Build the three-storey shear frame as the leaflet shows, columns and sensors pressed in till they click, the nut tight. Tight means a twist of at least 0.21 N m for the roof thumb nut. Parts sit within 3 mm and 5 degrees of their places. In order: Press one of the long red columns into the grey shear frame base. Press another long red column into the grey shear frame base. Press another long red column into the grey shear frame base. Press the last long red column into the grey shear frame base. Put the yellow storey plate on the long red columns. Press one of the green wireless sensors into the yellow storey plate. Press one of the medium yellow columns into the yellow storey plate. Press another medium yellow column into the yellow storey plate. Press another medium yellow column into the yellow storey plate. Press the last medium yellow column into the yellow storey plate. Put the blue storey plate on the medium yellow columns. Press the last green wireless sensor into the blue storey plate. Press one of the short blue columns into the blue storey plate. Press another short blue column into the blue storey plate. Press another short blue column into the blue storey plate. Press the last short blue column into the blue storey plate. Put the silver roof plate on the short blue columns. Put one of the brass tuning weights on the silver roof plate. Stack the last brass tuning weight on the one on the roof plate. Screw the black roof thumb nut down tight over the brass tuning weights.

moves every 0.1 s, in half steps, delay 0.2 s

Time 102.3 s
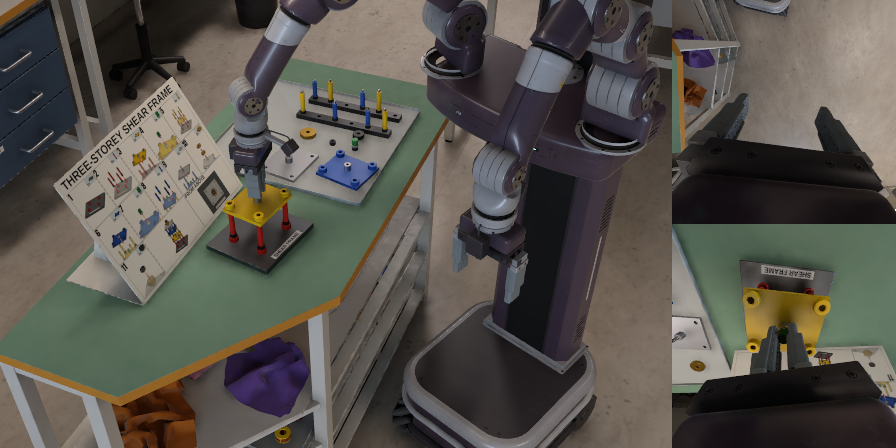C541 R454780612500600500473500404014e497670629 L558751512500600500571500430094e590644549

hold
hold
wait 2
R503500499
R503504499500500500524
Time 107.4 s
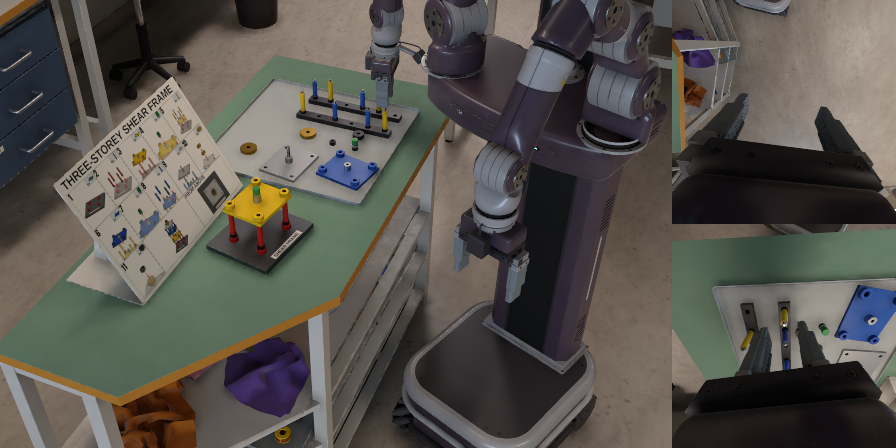C541 R525786706500600500473500404038e533660693 L558751512500600500571500430094e590644549

R501554498e492552510 Le500498500
R500552500e496552505 Le500498500
R503540499e499540502 Le500498500
R503522499e499522502
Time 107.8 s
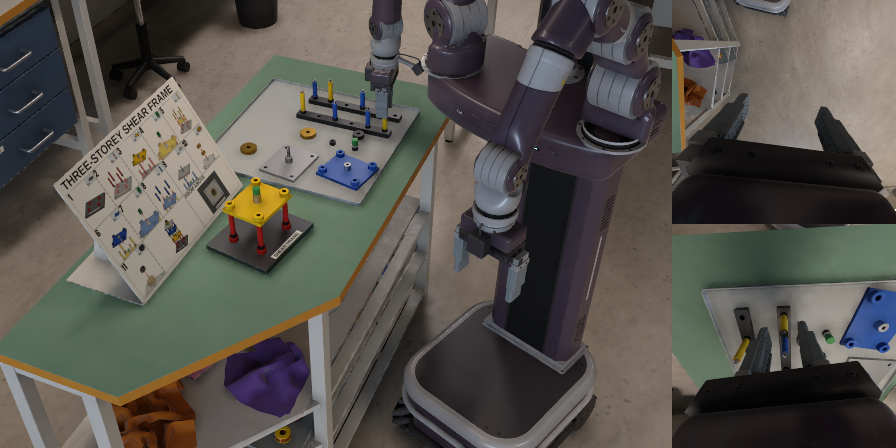C541 R525795706500600500473500404038e532668695 L558751512500600500571500430094e590644549

R502508501e501510498 Le500500500
hold
hold
R503500499500500500462
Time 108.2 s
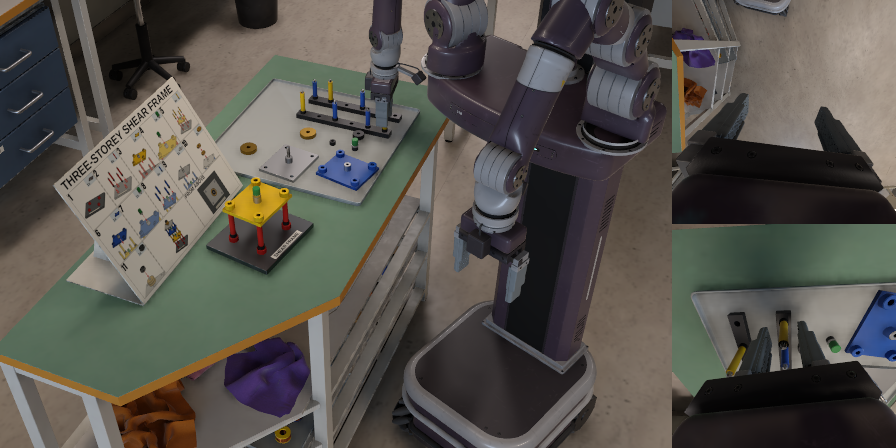C541 R525800706500600500473500404038e531674696 L558751512500600500571500430094e590644549

hold
hold
R500498500
hold
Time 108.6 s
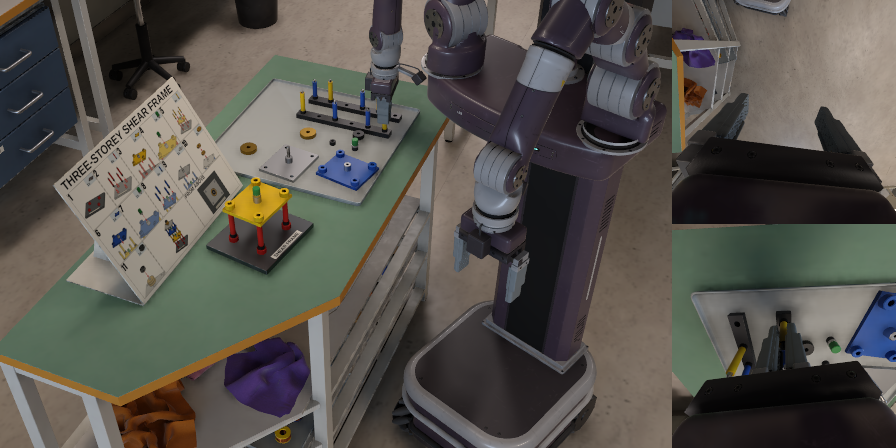C541 R525800706500600500473500404011e531674695 L558751512500600500571500430094e590644549

hold
hold
R503474499
R498448493
R482438468
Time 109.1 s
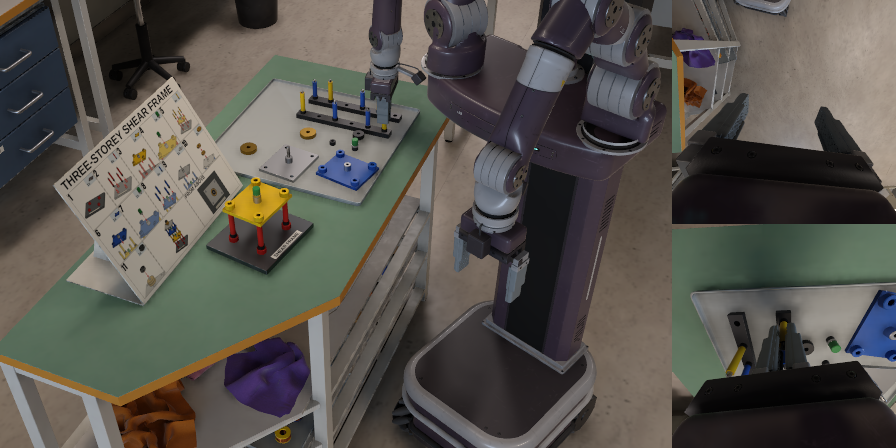C541 R525800706500600500473500404011e531674695 L558751512500600500571500430094e590644549

R465442440
R451454418
R443468406
R440476403
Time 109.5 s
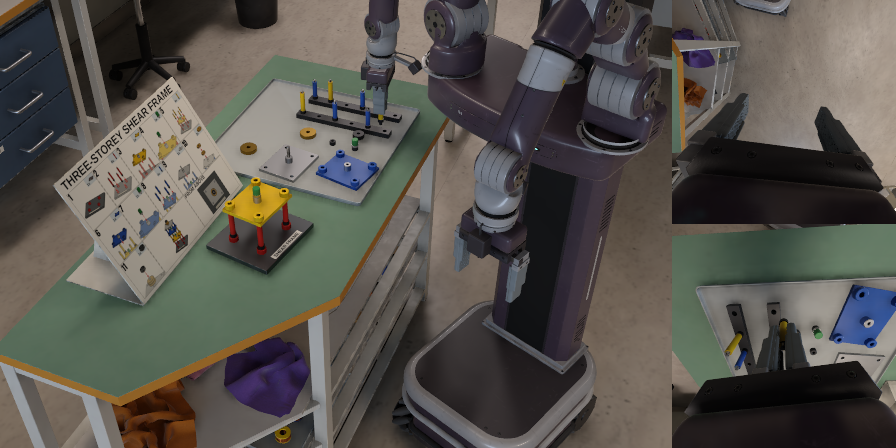C541 R521789700500600501473501404011e531663687 L558751512500600500571500430094e590644549

R440476401
R443474400
R443474400
R443474400
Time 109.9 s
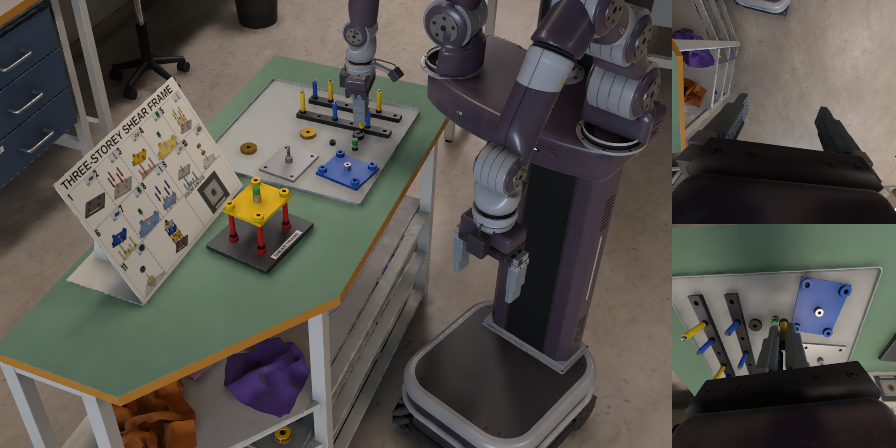C541 R509783681501600502473502404011e524658672 L558751512500600500571500430094e590644549

R442476402e472484443 Le501500498
R442474402
R444476403
R445474401
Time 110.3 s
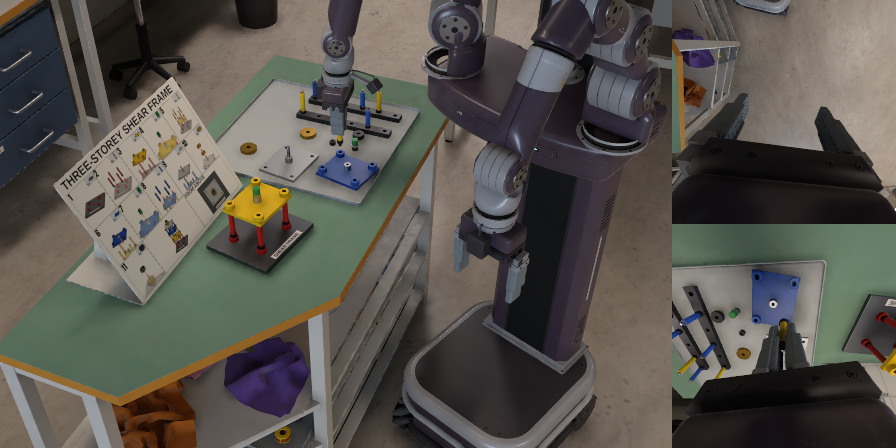C541 R496777661501600502473502404011e519654658 L558751512500600500571500430094e590644549

R444474403
R443474405496500500500
R443476405
R442480402
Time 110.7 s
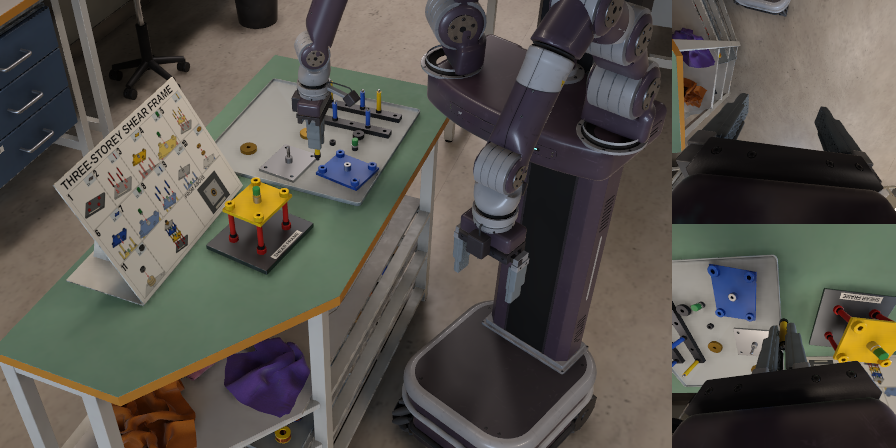C541 R484773642500600502473502404011e516653646 L558751512500600500571500430094e590644549

R442486402
R442492402
R442496402
R447498408
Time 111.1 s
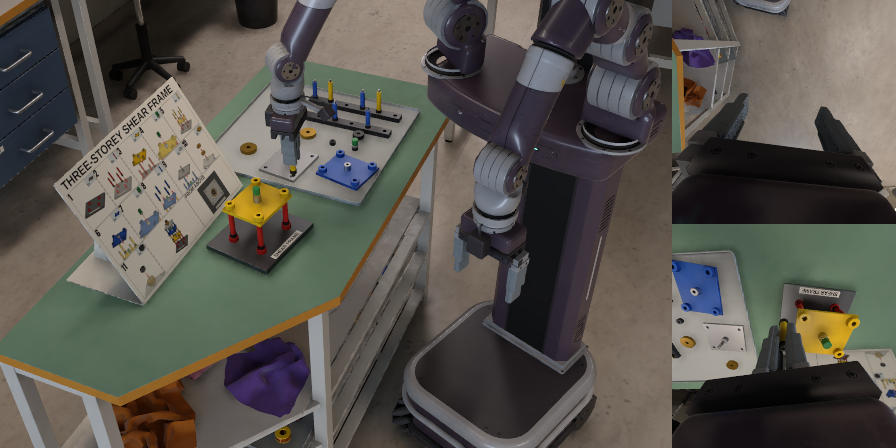C541 R471769622501600501473501404011e511656636 L558751512500600500571500430094e590644549

R451498418
R463498437
R477498458
R489498477
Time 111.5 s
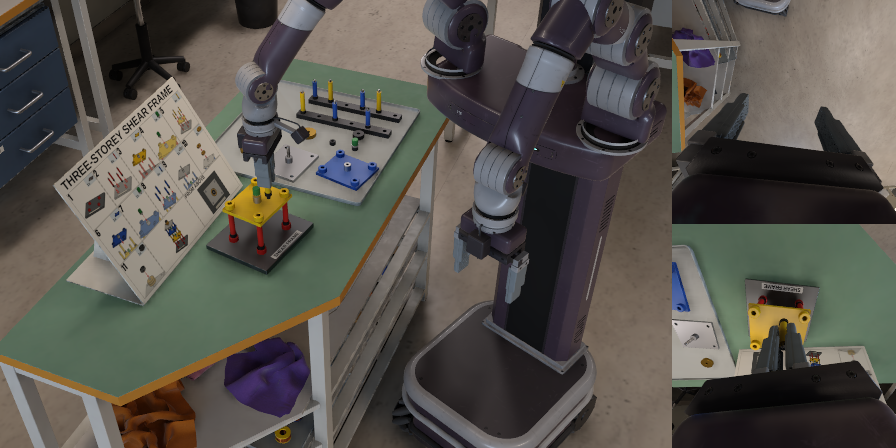C541 R459769603501600501473501404011e504664626 L558751512500600500571500430094e590643549

hold
R502498501
hold
hold
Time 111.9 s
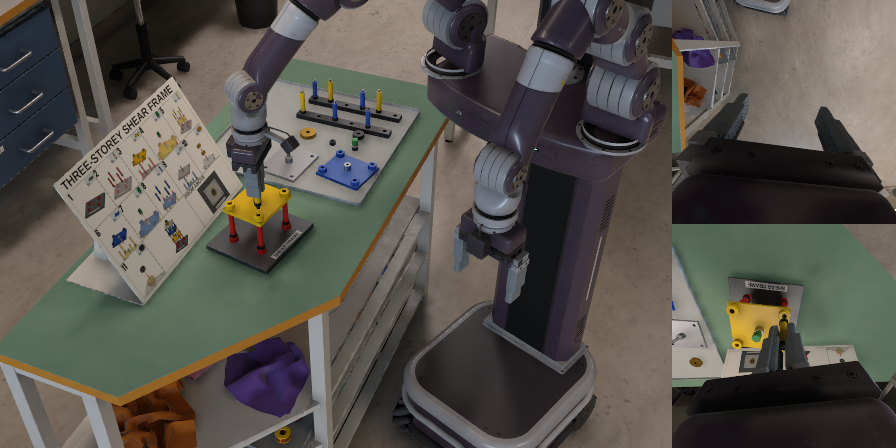C541 R455769597500600500473500404011e502667623 L558751512500600500571500430094e590643549

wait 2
R502510501
R500520500
R500520500
R500516500
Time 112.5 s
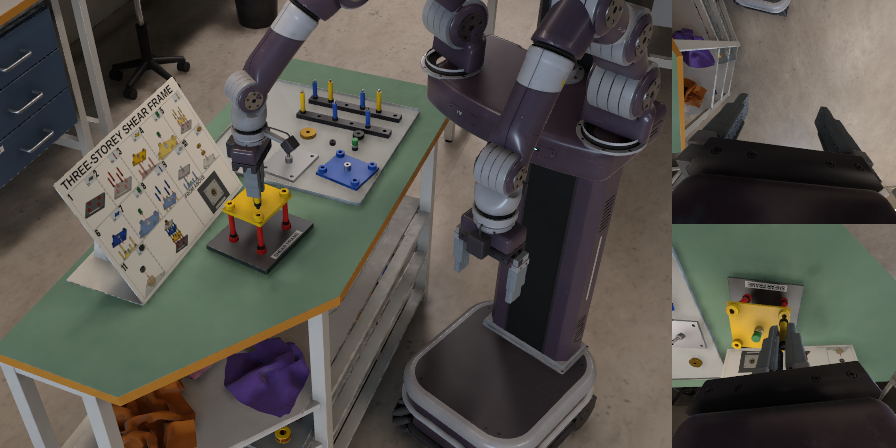C541 R455770597500600500473500404011e502668623 L558751512500600500571500430094e590643549

R502514501
R502514501
R502510501
hold
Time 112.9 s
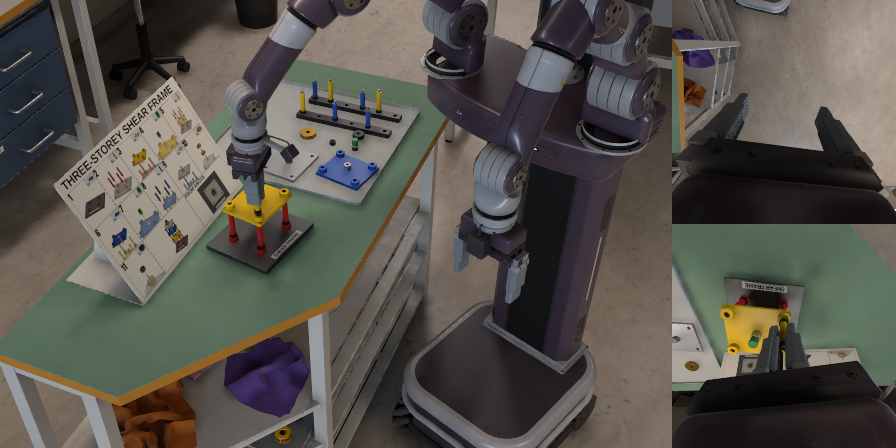C541 R455774597500600500473500404011e501670622 L558751512500600500571500430094e590643549

hold
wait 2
R502506501
R502512501
R502518501
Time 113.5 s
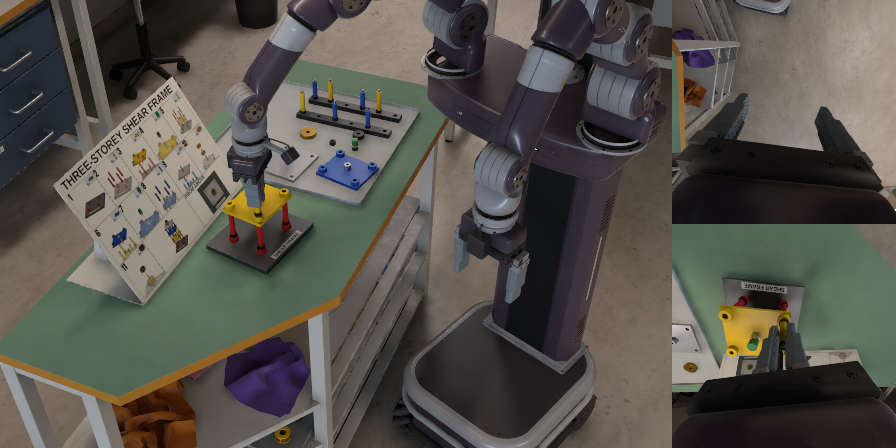C541 R455775597500600500473500404011e501671622 L558751512500600500571500430094e590644549

R502522501
hold
hold
R502512501
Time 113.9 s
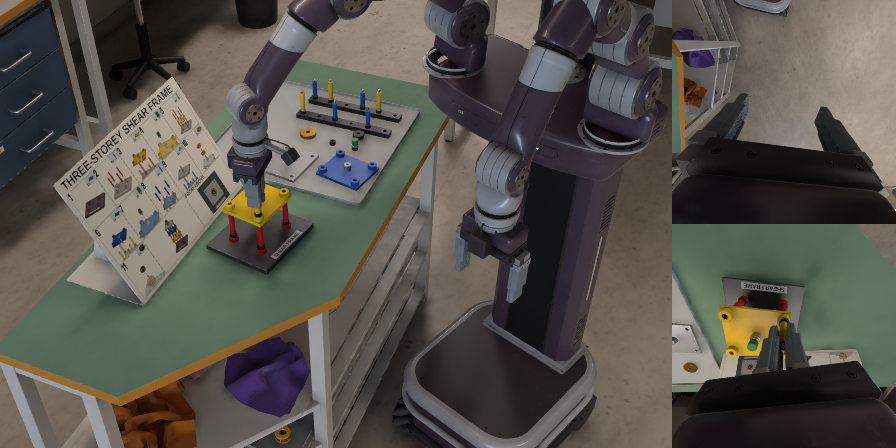C541 R455775597500600501473500404011e500672622 L559751512500600500571500430094e590644549

R502504501
R502498501
R502492501
hold
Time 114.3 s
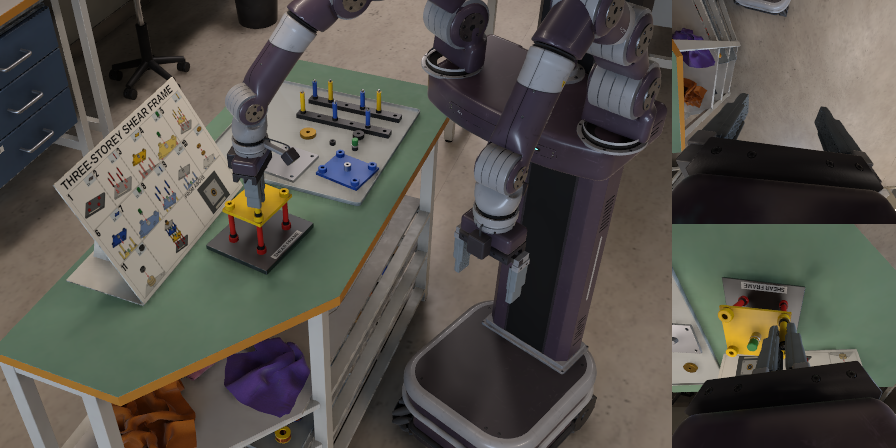C541 R455775597500600501473501404011e500672622 L558751512500600500571500430094e590644549

hold
R502492501499500502500
hold
hold
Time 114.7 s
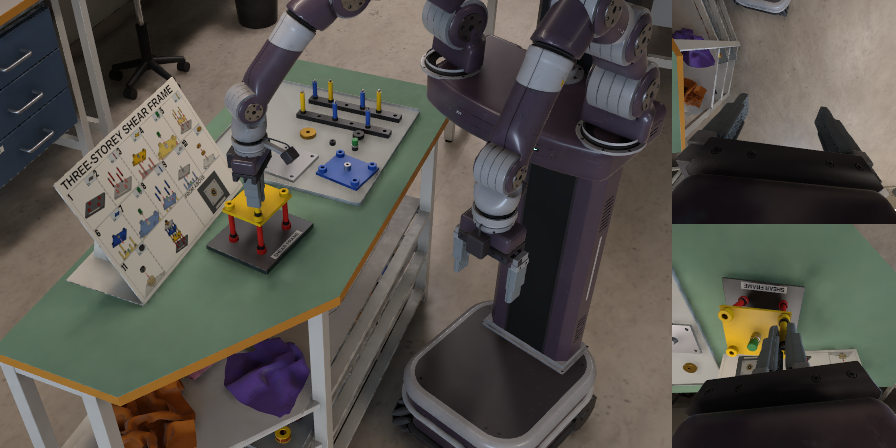C541 R455775597500600500473500404011e501671622 L558751512500600500571500430094e590643549

hold
hold
R502500501
R502504501500500500527
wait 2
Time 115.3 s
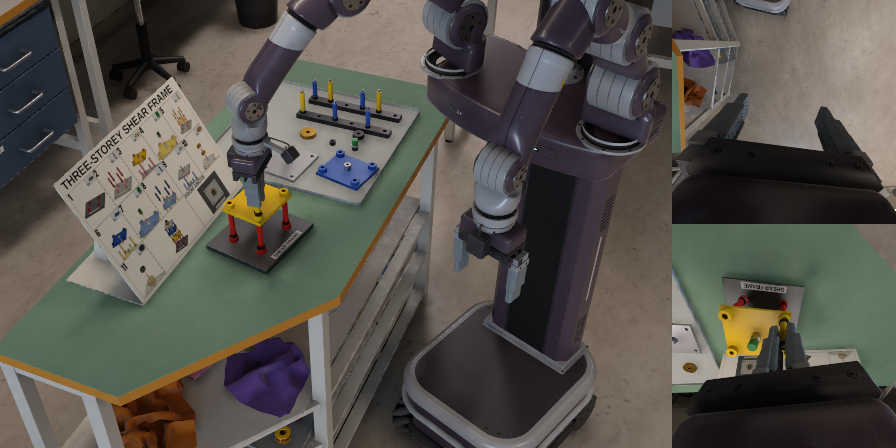C541 R455775597500600500473500404011e501671622 L558751512500600500571500430094e590643549

hold
hold
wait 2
R502474501
R502450505
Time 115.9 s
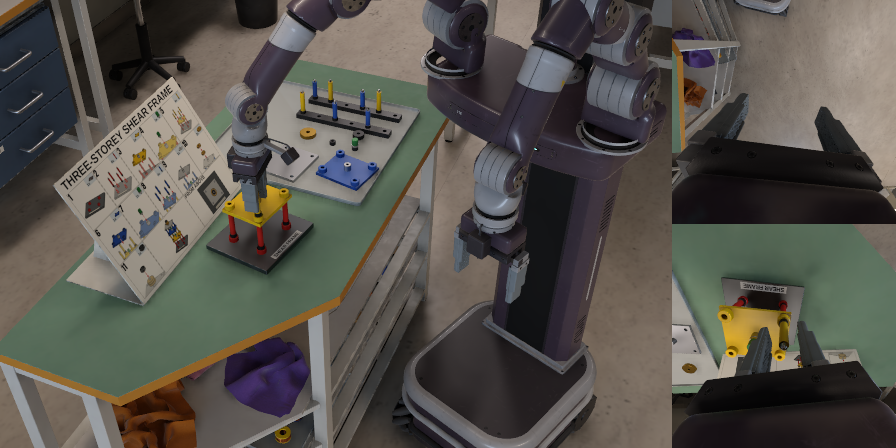C541 R455775597500600500473500404038e501671622 L558751512500600500571500430094e590643549

R506434525
R509436550
R512462577
R513494598
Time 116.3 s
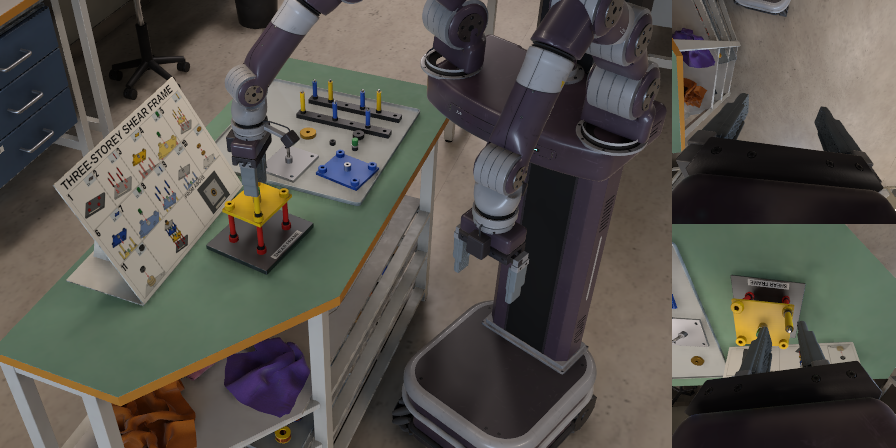C541 R455765600500600499473499404038e503665625 L558751512500600500571500430094e590643549

R513512609
R513518609
R515520610
R515522610
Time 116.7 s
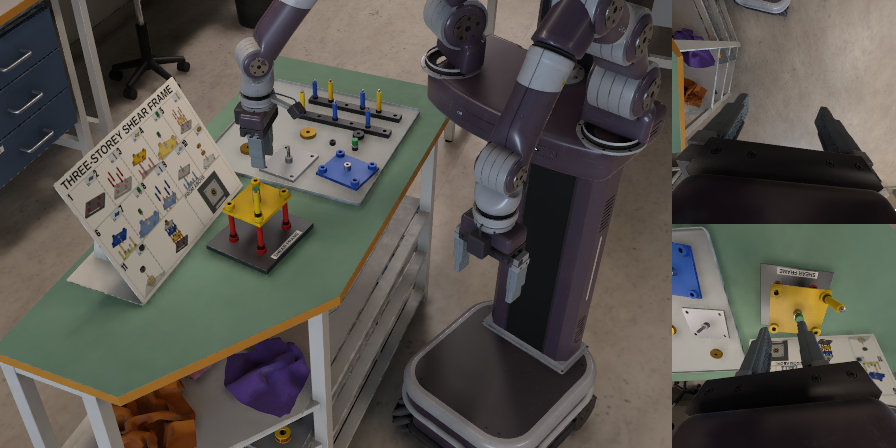C541 R458764621500600499473499404038e506658635 L558751512500600500571500430094e590644549

R516520608
R516520608
R516520608
R515522610
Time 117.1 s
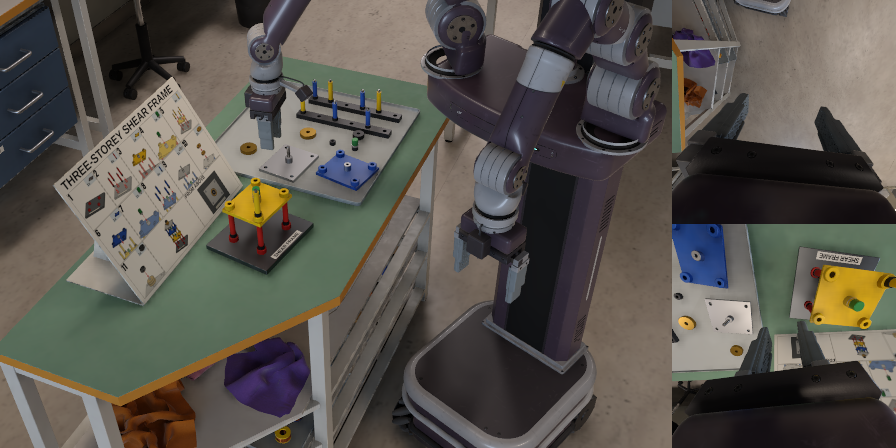C541 R461769643500600499473499404038e505657647 L558751512500600500571500430094e590644549

R515522610504500501500
R517520611
R517520611
R517520611
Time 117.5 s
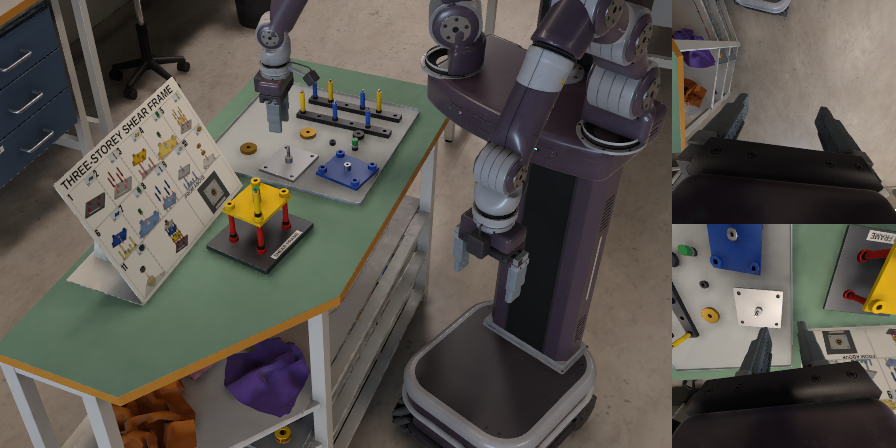C541 R465773665500600499473499404038e505659659 L558751512500600500571500430094e590644549

R516520608
R515520610e506528560 Le498500499
R516520608
R516520608
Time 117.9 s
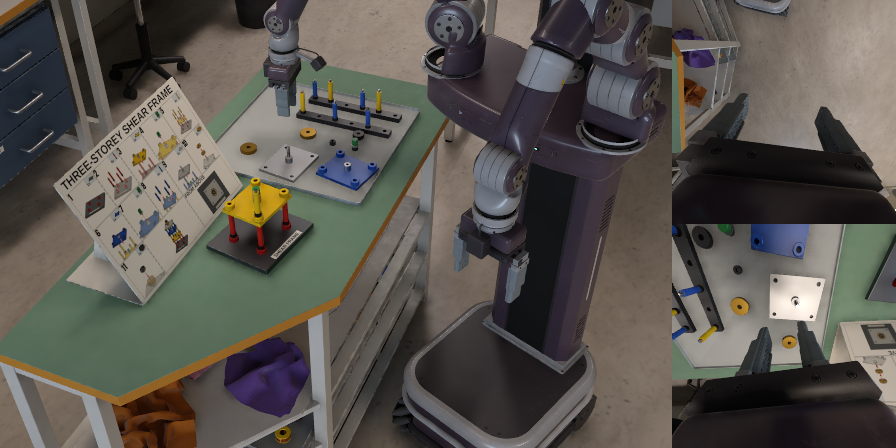C541 R468778688500600499473499404038e505662672 L558751512500600500571500430094e590644549

R518520609
R516520606
R517518600
R514516590
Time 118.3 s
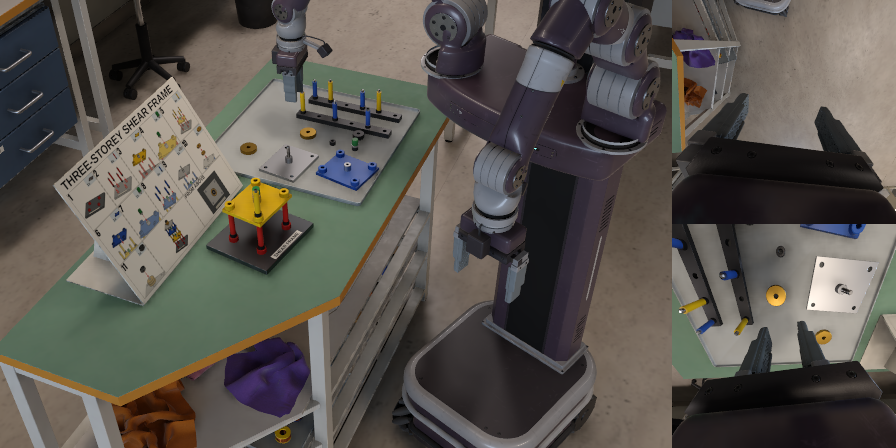C541 R471782710500600499473499404038e506669686 L558751512500600500571500430094e590644549

R511512568
R509508546
R504502525
hold
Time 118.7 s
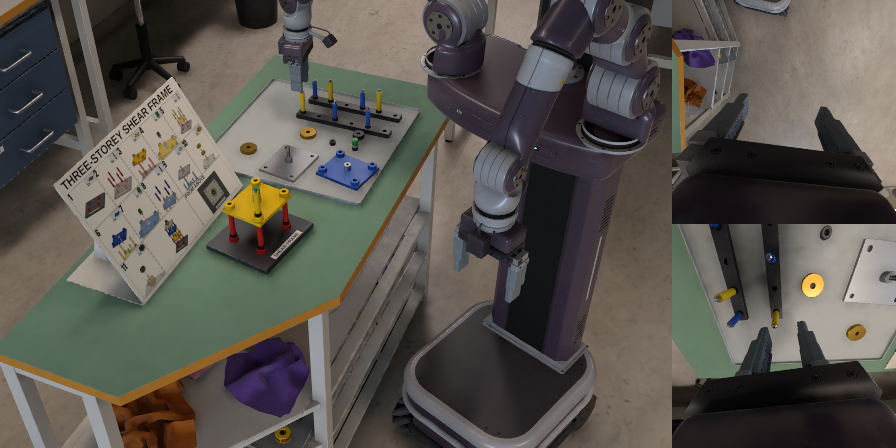C541 R473786727500600499473499404038e508675696 L558751512500600500571500430094e590644549

hold
hold
hold
R503522503
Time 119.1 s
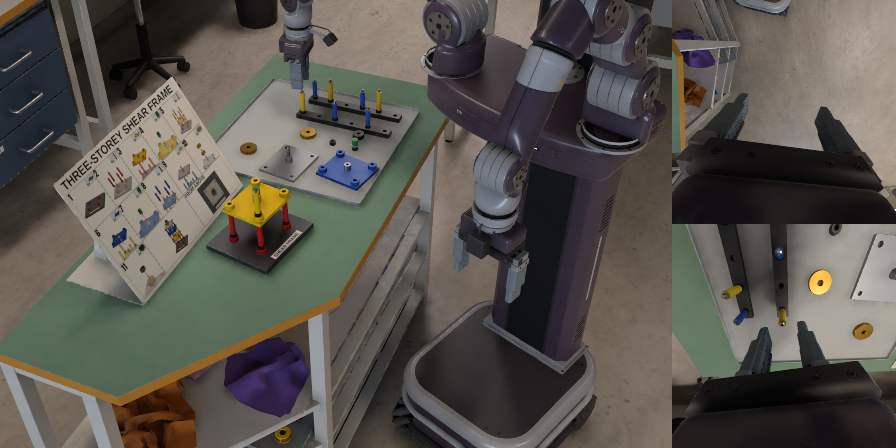C541 R473786729500600500473500404038e508677698 L558751512500600500571500430094e590644549

R505544504
R505554504
R503550503
R502538501
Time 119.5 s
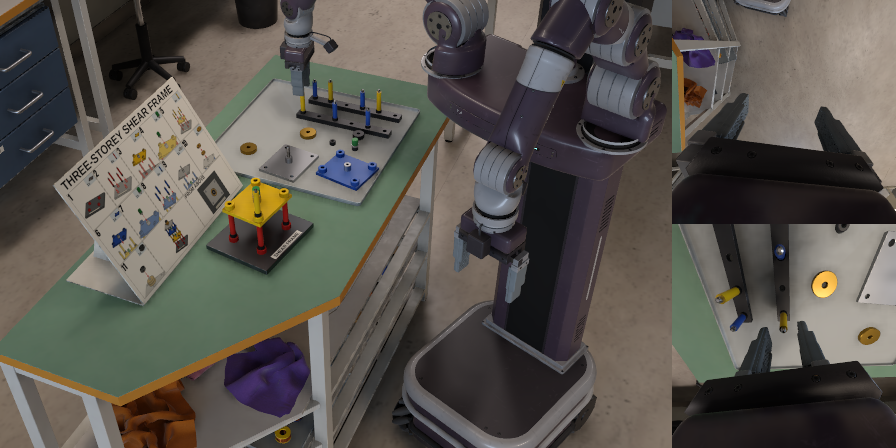C541 R474792729500600500473500404038e507680699 L558751512500600500571500430094e590644549

R503524499
R503510499
hold
hold
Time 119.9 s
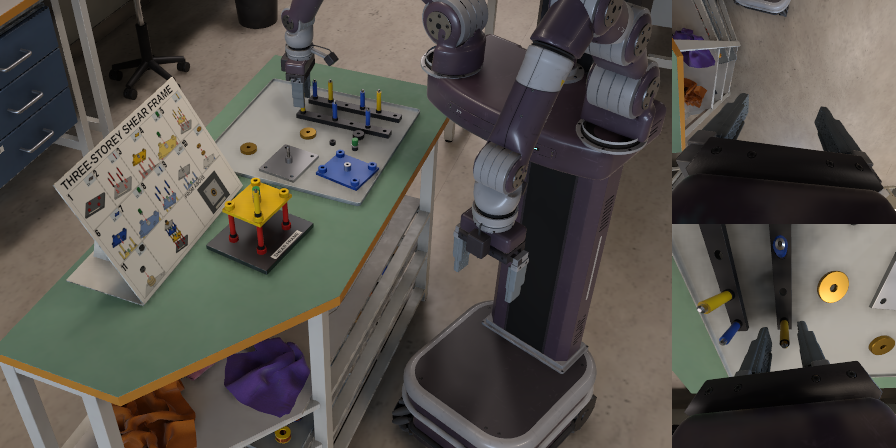C541 R474800729500600500473500404038e505687700 L558751512500600500571500430094e590644549

R502498501500500500462
hold
hold
hold
hold
